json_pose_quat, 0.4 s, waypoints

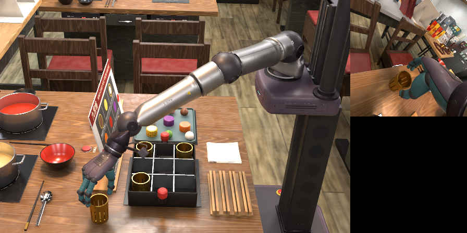R 684 517 88, 9 9 -99, 70 70 13, 70, tips 15 4 124, 23 89 125, 7 89 125, -10 40 66, -22 39 59. Base. Camera 473 1589 1060, -1 -84 -54, -100 -1 3
{"arm": {"position": [0.684, 0.517, 0.088], "rotation": [0.025, 0.380, 0.923, 0.058], "gripper": 0.070, "thumb": [0.015, 0.004, 0.124], "index": [0.023, 0.089, 0.125], "middle": [0.007, 0.089, 0.125], "ring": [-0.010, 0.040, 0.066], "little": [-0.022, 0.039, 0.059]}, "base": [0.000, 0.000, 0.000]}

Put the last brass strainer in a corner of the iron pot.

{"arm": {"position": [0.685, 0.518, 0.074], "little": [-0.021, 0.039, 0.059]}}
